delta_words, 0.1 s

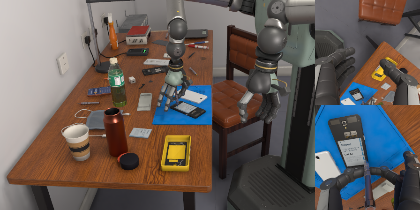R 25 705 1276, -4 100 5, -75 1 -66, 5, tips 0 -13 129, 23 81 144, 0 10 131, -23 81 144. L 245 553 862, -16 98 -8, -90 -18 -40, 52, tips 0 36 145, 23 -34 146, 0 -34 146, -23 -34 146. Base. Camera 770, -4 49 87, 100 8 0

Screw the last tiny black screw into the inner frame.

R right 2 near 2 ccw 30 close 5t500521483i500501499m500467468r500501500 L right 0 close 1t500500500i500500500m500500500r500500500 B500500500
